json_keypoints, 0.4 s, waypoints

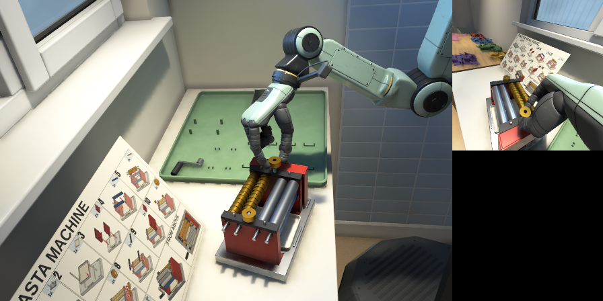R 198 474 165, -35 12 -93, 24 97 3, 10, tips 20 35 148, 21 75 150, 8 54 76, -14 52 67. Base. Camera -366 913 720, 70 -40 -59, -56 -82 -11
{"arm": {"points": [240.5, 460.1, 276.4, 194.5, 459.8, 164.6, 201.8, 489.0, 165.6], "thumb": [20.4, 35.4, 147.9], "index": [21.1, 75.1, 150.0], "middle": [8.4, 54.1, 76.1], "ring": [-13.6, 52.1, 67.5]}, "base": [0.0, 0.0, 0.000]}

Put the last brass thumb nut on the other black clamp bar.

{"arm": {"points": [240.3, 460.2, 267.0, 195.5, 464.8, 155.4, 200.4, 484.2, 156.0], "thumb": [21.6, 48.0, 144.3], "index": [22.8, 62.2, 146.4], "middle": [8.4, 53.9, 76.3], "ring": [-13.6, 52.2, 67.5]}, "base": [-0.1, 0.0, 0.000]}
